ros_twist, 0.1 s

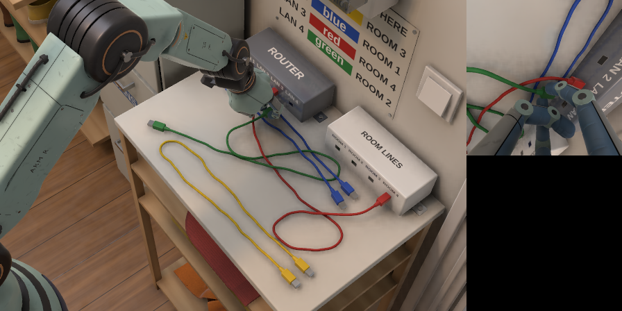R 590 233 37, 40 9 -91, 89 20 41, 21, tips 0 28 102, 12 3 147, -14 5 148. Base. Camera 156 -559 1149, 24 53 -82, 91 -42 0

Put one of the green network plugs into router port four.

twist: {linear: {x: 0.042, y: -0.031, z: 0.010}, angular: {x: -0.04, y: -0.07, z: -0.09}}
gripper: {position: 0.006}
thumb: {thumb_x: 0.000, thumb_y: 0.000, thumb_z: 0.000}
index: {index_x: 0.000, index_y: 0.000, index_z: 0.000}
middle: {middle_x: 0.000, middle_y: 0.000, middle_z: 0.000}
cmd_vel: {linear: {x: 0.000, y: 0.000}, angular: {z: 0.00}}
